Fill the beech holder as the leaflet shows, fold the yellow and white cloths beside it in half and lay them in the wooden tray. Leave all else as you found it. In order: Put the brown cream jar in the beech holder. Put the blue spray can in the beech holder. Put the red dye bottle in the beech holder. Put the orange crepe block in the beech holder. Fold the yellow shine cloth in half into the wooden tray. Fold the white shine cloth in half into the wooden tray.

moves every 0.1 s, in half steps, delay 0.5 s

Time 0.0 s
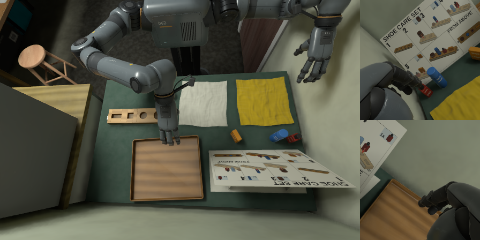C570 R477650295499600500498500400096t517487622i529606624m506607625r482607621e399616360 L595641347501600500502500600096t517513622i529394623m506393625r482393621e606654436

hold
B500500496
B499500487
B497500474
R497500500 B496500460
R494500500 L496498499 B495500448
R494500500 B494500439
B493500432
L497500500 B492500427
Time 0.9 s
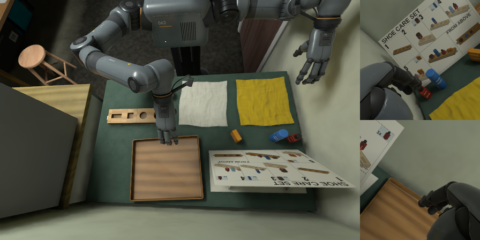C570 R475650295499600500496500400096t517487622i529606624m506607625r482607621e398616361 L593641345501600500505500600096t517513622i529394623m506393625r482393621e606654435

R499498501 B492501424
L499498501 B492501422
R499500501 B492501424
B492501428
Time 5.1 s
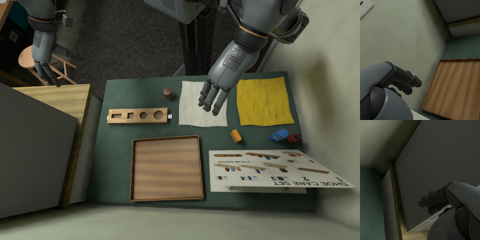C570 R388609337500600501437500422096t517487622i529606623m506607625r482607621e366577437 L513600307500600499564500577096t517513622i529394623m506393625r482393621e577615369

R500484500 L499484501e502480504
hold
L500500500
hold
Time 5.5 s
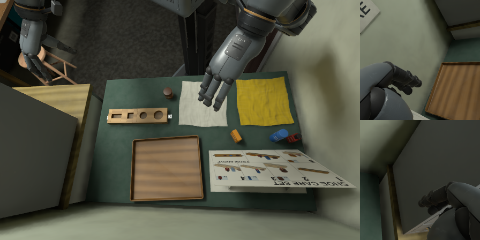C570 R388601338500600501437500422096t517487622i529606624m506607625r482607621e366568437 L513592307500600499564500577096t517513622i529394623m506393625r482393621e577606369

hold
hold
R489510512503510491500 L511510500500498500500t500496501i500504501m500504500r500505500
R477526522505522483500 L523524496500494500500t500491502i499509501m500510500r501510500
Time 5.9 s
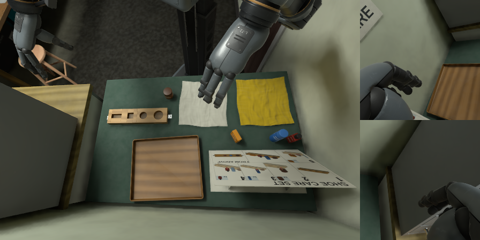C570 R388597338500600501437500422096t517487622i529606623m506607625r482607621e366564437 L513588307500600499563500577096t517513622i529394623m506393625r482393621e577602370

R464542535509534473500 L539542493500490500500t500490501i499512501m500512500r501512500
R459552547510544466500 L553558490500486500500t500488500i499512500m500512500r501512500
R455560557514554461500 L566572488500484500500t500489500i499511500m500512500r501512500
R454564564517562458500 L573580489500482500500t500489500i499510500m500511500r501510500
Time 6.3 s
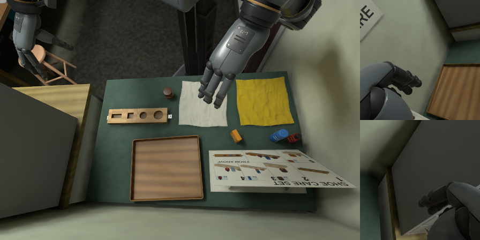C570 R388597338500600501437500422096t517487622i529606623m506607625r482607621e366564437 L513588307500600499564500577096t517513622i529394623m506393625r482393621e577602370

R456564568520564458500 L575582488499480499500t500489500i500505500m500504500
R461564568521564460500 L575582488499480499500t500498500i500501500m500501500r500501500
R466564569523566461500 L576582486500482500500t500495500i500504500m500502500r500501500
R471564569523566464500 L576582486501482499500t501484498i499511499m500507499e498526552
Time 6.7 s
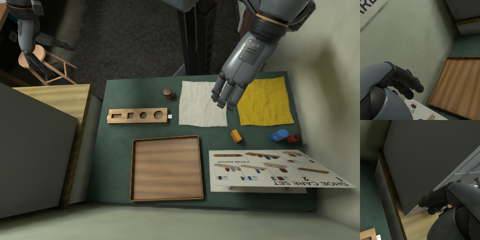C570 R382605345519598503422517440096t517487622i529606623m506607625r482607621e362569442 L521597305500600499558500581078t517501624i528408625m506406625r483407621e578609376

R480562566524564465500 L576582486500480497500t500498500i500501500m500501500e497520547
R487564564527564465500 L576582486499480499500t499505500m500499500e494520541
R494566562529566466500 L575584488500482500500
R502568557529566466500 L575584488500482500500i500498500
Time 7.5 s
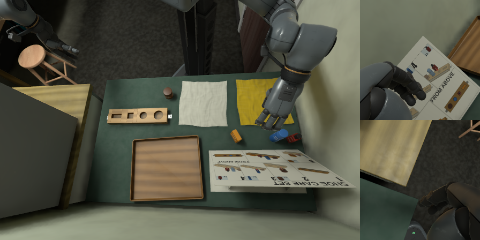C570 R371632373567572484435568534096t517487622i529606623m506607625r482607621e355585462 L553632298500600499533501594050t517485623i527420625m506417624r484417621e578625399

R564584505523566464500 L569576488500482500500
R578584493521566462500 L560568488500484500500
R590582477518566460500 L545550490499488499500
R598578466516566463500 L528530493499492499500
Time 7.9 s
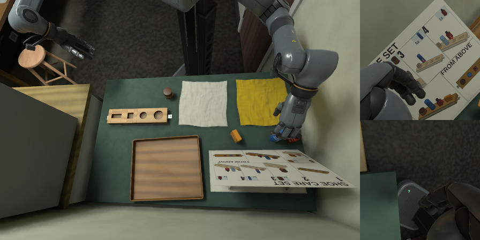C570 R374647383571559462480569570096t517487622i529606623m506607625r482607621e355594471 L570651295500600499519501598056t516489623i527418625m506417624r484417621e575630404

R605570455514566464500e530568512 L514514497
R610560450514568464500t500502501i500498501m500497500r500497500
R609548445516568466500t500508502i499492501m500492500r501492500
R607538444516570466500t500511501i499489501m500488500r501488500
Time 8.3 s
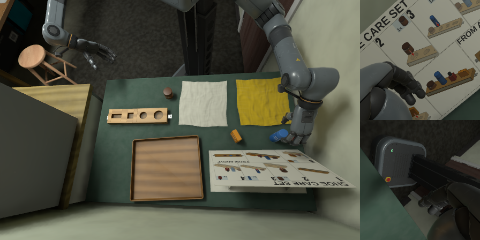C570 R387665384561549438535553577096t517487622i529606623m506607625r482607621e357606478 L584667292500600500506500600056t517489623i527418625m506417624r484417621e573633403

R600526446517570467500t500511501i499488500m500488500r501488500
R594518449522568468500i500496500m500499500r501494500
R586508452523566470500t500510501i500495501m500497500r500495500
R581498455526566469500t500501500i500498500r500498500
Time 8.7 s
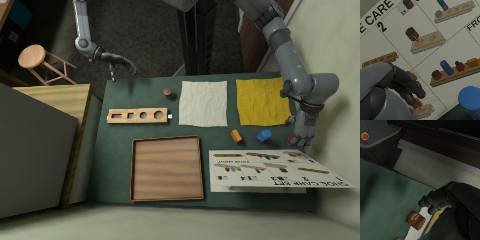C570 R408680374538544418580529553096t517488622i529606624m506606625r482606621e364622480 L588671291500600499503501600056t517489623i527418625m506417624r484417621e572634402

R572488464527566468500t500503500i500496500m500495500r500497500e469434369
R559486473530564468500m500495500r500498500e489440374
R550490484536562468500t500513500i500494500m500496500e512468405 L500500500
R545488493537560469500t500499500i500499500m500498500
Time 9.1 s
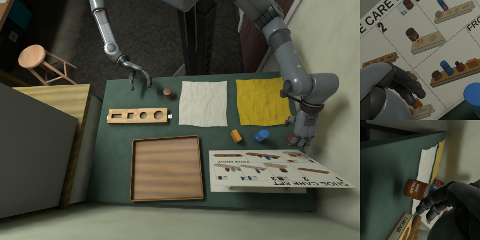C570 R428687362505551414600500507076t517500624i528592625m506594625r483592621e373634477 L588671291500600499503501600056t517489623i527418625m506417624r484417621e572634402

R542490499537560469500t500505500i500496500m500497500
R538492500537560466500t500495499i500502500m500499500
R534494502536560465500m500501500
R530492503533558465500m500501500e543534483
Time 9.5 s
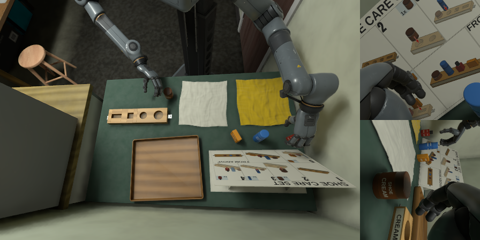C570 R443687354482570431588480457068t517505624i527589625m506590625r484589621e369626454 L588671290500600499503501600056t517489623i527418625m506417624r484417621e572634402

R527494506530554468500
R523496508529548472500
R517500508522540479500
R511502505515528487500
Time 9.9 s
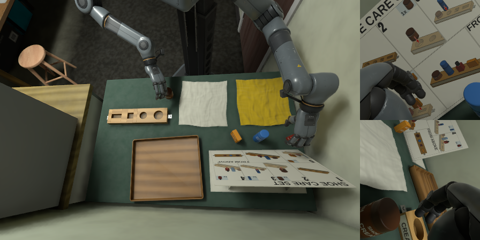C570 R451686354478591464553480418060t517509624i527585625m506587625r484589621e377628443 L588671291500600499503501600056t517489623i527418625m506417624r484417621e572634402

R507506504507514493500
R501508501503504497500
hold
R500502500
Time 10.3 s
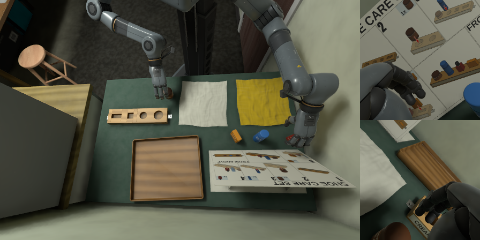C570 R458685356494600493512494401066t517506623i527587625m506588625r484589621e386635440 L588671291500600499503501600056t517489623i527418625m506417624r484417621e572634402

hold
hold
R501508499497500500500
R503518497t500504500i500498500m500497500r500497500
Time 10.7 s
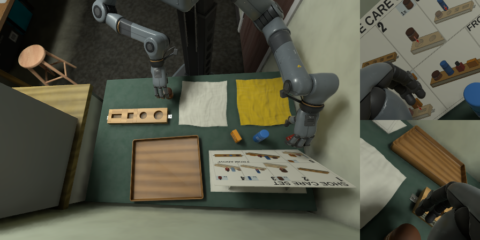C570 R460687357501600501498501400066t517506623i527587625m506588625r484589621e390639440 L588671290500600499503501600056t517489623i527418625m506417624r484417621e572634402

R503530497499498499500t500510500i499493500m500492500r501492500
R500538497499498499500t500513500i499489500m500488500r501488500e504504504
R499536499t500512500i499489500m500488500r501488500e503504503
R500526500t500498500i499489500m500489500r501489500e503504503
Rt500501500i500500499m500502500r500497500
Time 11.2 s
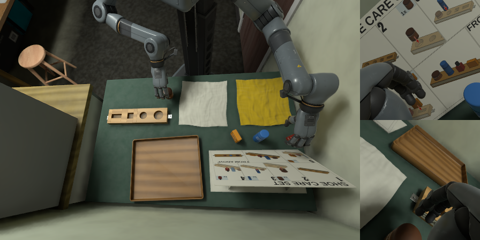C570 R460687357500600500498500400066t517506623i527587625m506588625r484589621e390639441 L588671290500600499503501600056t517489623i527418625m506417624r484417621e572634402

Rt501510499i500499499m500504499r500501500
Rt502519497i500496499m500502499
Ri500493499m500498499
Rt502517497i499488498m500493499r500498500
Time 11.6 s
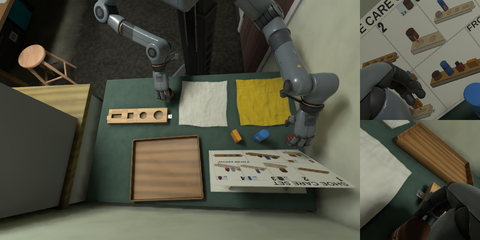C570 R460695357501600499499500400044t517516623i526577625m506576625r485577621e391640441 L588671291500600499503501600056t517489623i527418625m506417624r484417621e572634402

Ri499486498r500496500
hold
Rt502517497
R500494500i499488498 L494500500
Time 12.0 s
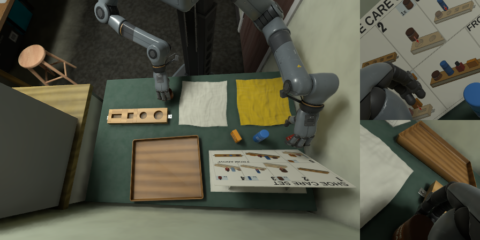C570 R460696357501600499499499400042t516518623i526577625m506577624r485574621e391640442 L588671291500600499503501600056t517489623i527418625m506417624r484417621e572634402

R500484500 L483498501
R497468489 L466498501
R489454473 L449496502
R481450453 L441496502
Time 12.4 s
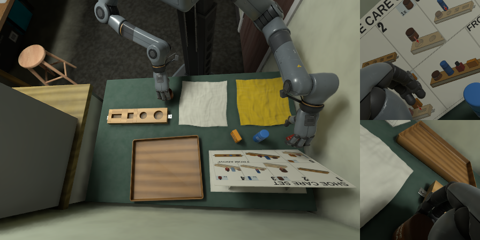C570 R460696357501600499499499400041t516518623i526576625m506575624r485571621e391640442 L588671291500600499503501600056t517489623i527418625m506417624r484417621e572634402

R474456429 L435496502
R467470415e505466453 L445498500
R466484411e510466454 L460498501
R467492415e516472460 L477498501
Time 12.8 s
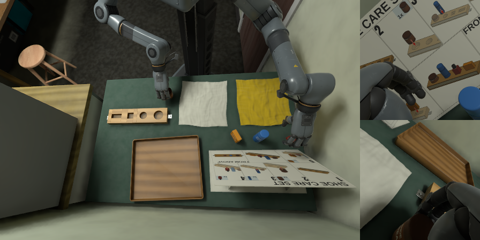C570 R460693356501600499499499400041t516518623i526576625m506575624r485570621e391640441 L585671291500600499503501600056t517489623i527418625m506417624r484417621e571635403

R474496429e517480467
R481502450e515486475 L499500501
R489514473
R494516489
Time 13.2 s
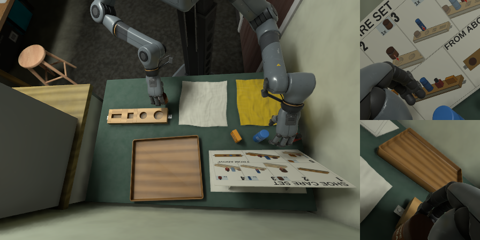C570 R454684342501600500499500400041t516518623i526576625m506575624r485570621e391634433 L572670291501600499503501600056t517489623i527418625m506417624r484417621e569637404

R497510497
hold
hold
hold
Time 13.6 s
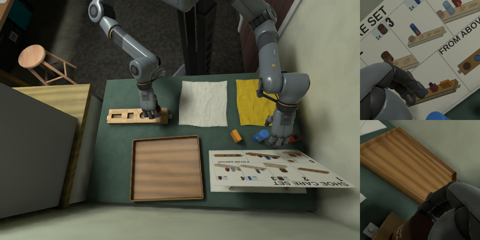C570 R448684327501600500499500400041t516518623i526576625m506575624r485570621e394629425 L569670291500600499503501600056t517489623i527418625m506417624r484417621e568638405

R500506506500500497500 L500512503501500499500
R499512510 L499528504t500497500i500503500m500503500r500503500
R497516509500500497500 L497546503t500491500i499508500m500508500r501508500
R500516503 L499558501t500488500i499512500m500512500r501512500
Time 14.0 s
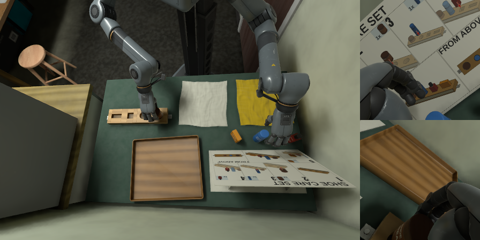C570 R448686325501600500499500400041t516518623i526576625m506575624r485570621e395629425 L569670292500600499503501600056t517489623i527418625m506417624r484417621e568638405

R500520500 L501552501t500489500i499512500m500512500r501512500
R501520501 L500538500t500490500m500511500r501511500
R500520500 L500520500t500502500i500501500m500505500r500505500
R500518500 Lt501498499i500504499m500500499r500505500
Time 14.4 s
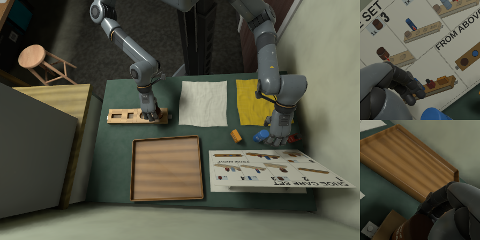C570 R448688326502600499499499400041t516518623i526576625m506575624r485570621e395630426 L569674292501600500503500600053t517488623i527419625m506418624r484418621e568639405

R500512500t503518497 Lt501490498i499507498m500501499
Lt502482496i499510498m500502499
Lt502481495i499511497m500504499
R500500500 Lt502481496i499512497m500505499r500501500
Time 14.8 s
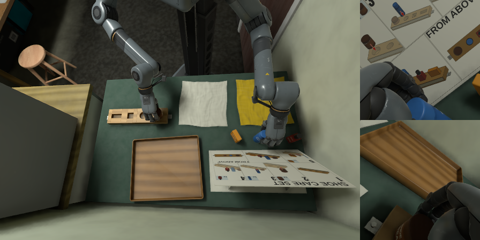C570 R448692327503600499499499400041t516518623i526576625m506575624r485570621e396632427 L569684292501600499503501600032t516479624i526430625m506431625r486433621e565641406

Rt502513498i499491499m500496499 L500498500
Rt501505500i500497500m500499500 L499486501i499513497
R500498500t500499500i500501500m500501500r500501500 L494468500
Rt500499500i500501500m500502500r500502500 L476448502500502500500
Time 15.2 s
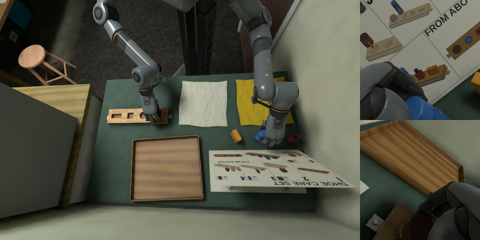C570 R448694327503600499499499400041t517519623i526576625m506575624r485570621e397633427 L569684292501600499503501600031t516478623i526430625m506431624r486437621e565641406

R500496500t500499500i500502500m500502500r500503500 L454434509500506500500
R500486500t500498500i500502500m500503500r500503500 L431430515500510500500
R499472501t500494500i501505500m500505500r499507500 L414436518500514500500
R492456512500502500500t500490500i501509500m500509500r499513500 L402458520500516500500
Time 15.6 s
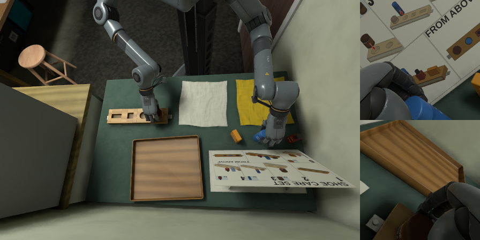C570 R448694327503600499499499400042t517517624i526577625m506575624r485570621e397633427 L569683292501600500503500600030t516477623i526430625m506431624r486437621e565641406

R484448526500506500500t500492500i501506500r499512500 L393480521500516500500
R471460552500514500500t500496500m500505500e455500537 L388494524501518501500
R457476575500522500500e448510556 L388498524501518501500
R451492588500524500500e451518570 L388498524500518500500t504482496
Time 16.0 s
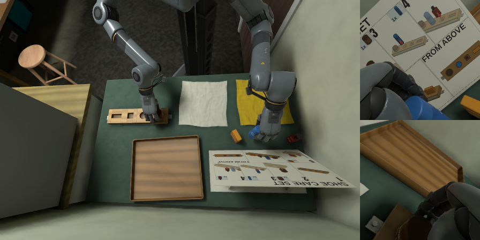C570 R448692327503600499499499400047t517515624i527580625m506578624r485574621e397632427 L558669295501600499508501600030t515477623i526430625m506431624r486437621e567640407

R448504591500524500500 L388498524500518500500
R448510591503524500500 L389498522501518501500
R448510591503526500500 L389498522501518501500
R449510589501526501500e470508582 L390498524500518500500
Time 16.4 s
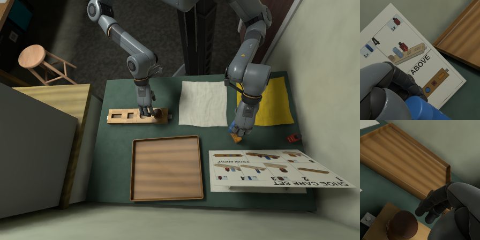C570 R443683334503600499492499400063t517507624i527587625m506587624r484587621e390631431 L535665300501600499521500598030t515477623i526430625m506431624r486437621e565641407

R449512589501524501500e472502583 L390498524500516500500
R449512589500524500500e477500586 L390498524501516501500
R449510589501524499500e480496588 L389498522500518503500
R449510589503524500500e483490588 L388498524499518501500
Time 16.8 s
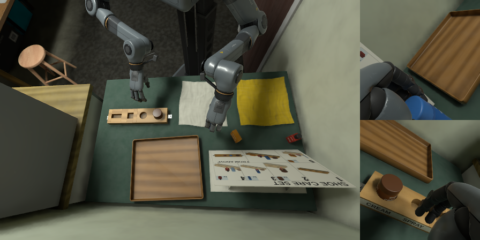C570 R432683354503600498474499404064t516506624i527587625m506587624r484587621e381636448 L511665305501600500533500594030t517477623i526430625m506432624r486437621e562644404

R449510587501524501500e487484587 L389500525500518500500
R455510581501522501500e491480580 L390500524501518501500
R461508568501520501500e492478567 L389498522501518501500
R471506549500514500500 L389498522501516501500
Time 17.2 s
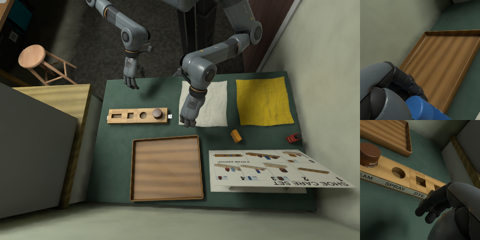C570 R422685373503600497456499410064t516506624i527587625m506587624r484587621e375637466 L487665311501600500545500589030t517477623i526430625m506432624r486437621e556647396

R481504532501508499500 L390500524499516501500
R491502516 L390506524499518501500
R499500504501502501500 L395514522501518501500
L411526519501514501500
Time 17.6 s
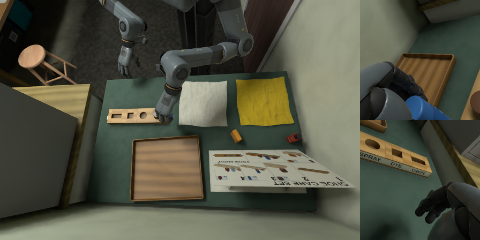C570 R412687391502600497441499419064t516506624i527587625m506587624r484587621e373633485 L463665317501600500556500583030t517477623i526430625m506432624r486437621e546650386

L434538515499510501500
L461540510499506501500
R501500501 L482534505501504501500
L494518503
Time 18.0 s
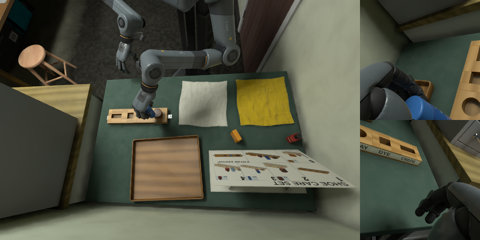C570 R408688397502600497437500422064t516506624i527587625m506587624r484587621e372630493 L439666322501600499566500575030t517477623i526430625m506432624r486437621e532652377

L500506500
L501500499499500501500
hold
hold
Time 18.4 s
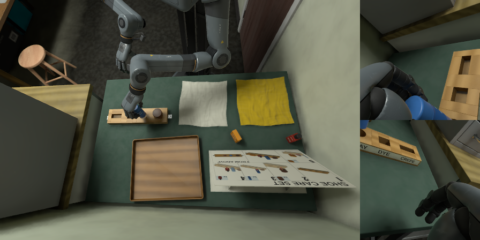C570 R408688397502600498437499423064t516506624i527587625m506587624r484587621e373631493 L426674325501600500571500570030t517477623i526430625m506432624r486437621e523652375

L503508503
L506516505500500503500
L504520504
L501522501
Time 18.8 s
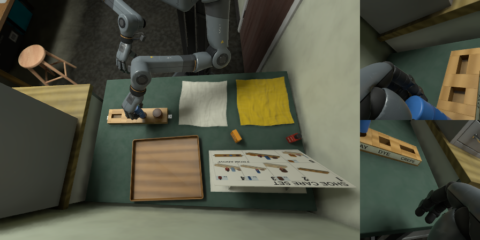C570 R409688397502600498437499423064t516506624i527587625m506587624r484587621e373631493 L426675325500600500572500570030t517477623i526430625m506432624r486437621e523653375

L500526500
L500524500
L500514500
hold
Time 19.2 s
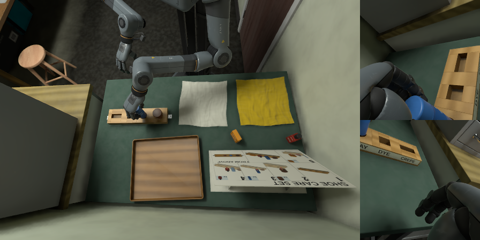C570 R408688397502600498437499423064t516506624i527587625m506587624r484587621e373631493 L427678326499600500572501570030t517477623i526430625m506432624r486437621e524653377

hold
Lt501491498i499507498m500503499
L500500500t500501500i500501500m500501500
Li500499500m500499500r500499500
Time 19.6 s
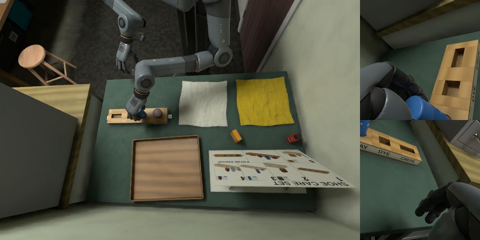C570 R408688397502600498437499423064t516506624i527587625m506587624r484587621e373631493 L427683325499600500572501570030t517477623i526430625m506432624r486437621e525654378

L500496500t500501500i500498500m500498500r500498500
L500484500t500501500i500497500m500497500r500497500
L501468499t500499500i500499500m500499500r500499500
L508446497t500505500i500495500m500494500r499493500e502492480
L523434496501496499500t500506500i501493500m500492500r499486500
L556448490500490497500r499487500
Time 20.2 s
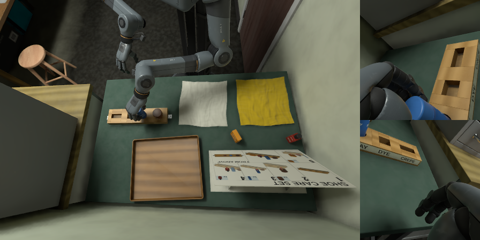C570 R409688397502600498437499423064t516506624i527587625m506587624r484587621e373631493 L427683326499600500572501570033t516480624i526429625m506431625r486437621e525654378

L589472484500484497500
L608492481501480499500
L611500481500480500500
L611506481499480499500t501500500
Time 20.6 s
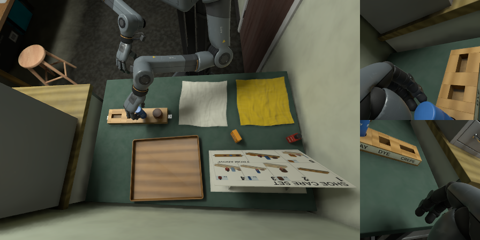C570 R408688397502600498437499423064t516506624i527587625m506587624r484587621e373631493 L428674325499600499572501570040t516482624i526425625m506426625r485431621e525653376

L607506482500480497500i500501500
L607506482500480497500
L608506481500480497500
L608506481500480497500
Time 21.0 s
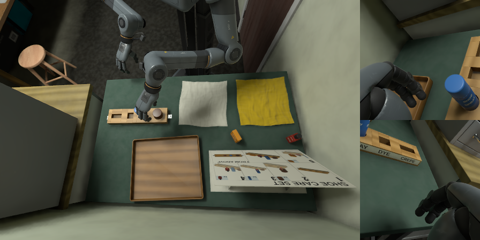C570 R409688397502600498437499423064t516506624i527587625m506587624r484587621e372631493 L447669321500600500562500578049t516486623i527420625m506421625r485421621e535652379

L608506481498480496500
L608506481498480496500
L608506481500480497500
L608506481500478497500
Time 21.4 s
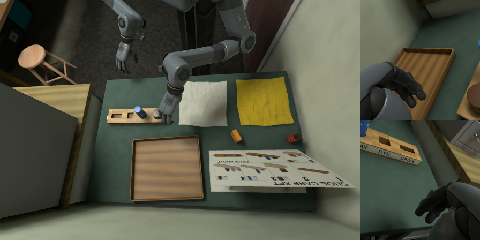C570 R408688397502600498437499423064t516506624i527587625m506587624r484587621e372631493 L471670317501600499550500587048t517486623i526421625m506421625r485421621e549650389

L608506481500478497500
L610506482500480497500
L608506481500480497500
L608506481500480497500
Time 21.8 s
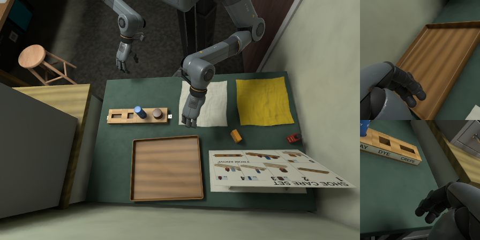C570 R409688397502600498437499423064t516506624i527587625m506587624r484587621e372631493 L494671312503600499537500593048t517486623i526421625m506421625r485421621e559646400

L608506481500480497500
L607506482500480497500
L607506482500480497500
L608506481500480497500e514486505
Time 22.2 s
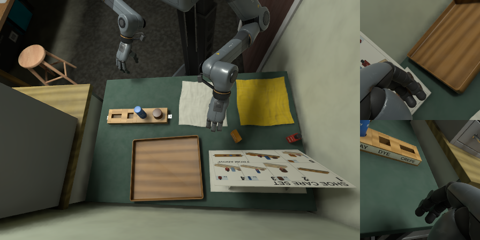C570 R409688397502600498437499423064t516506624i527587625m506587624r484587621e372631493 L518672308504600500522499598048t517486623i526421625m506421625r485421621e564642408

L608504481497480497500e514486500
L610504482497480497500
L607506482500480497500
L608504481500480497500
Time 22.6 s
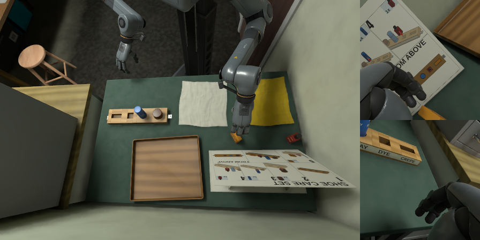C570 R409688397502600498437499423064t516506624i527587625m506587624r484587621e372631493 L541674303506600501507499600048t517486623i526421625m506421625r485421621e567640412

L608504481500480497500
L608506481500480497500
L605506481498480496500
L600504484498480496500
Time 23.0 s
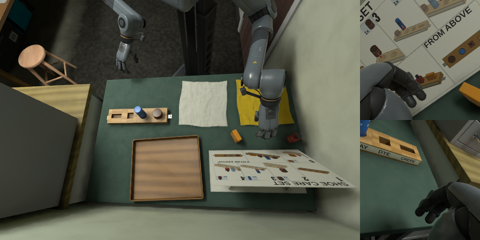C570 R409688397502600498437499423064t516506624i527587625m506587624r484587621e372631493 L565675298507600501492500600048t517486623i526421625m506421625r485421621e569637412

L584504486500484497500
L563502488499488499500
L542502493499492499500
L520500497
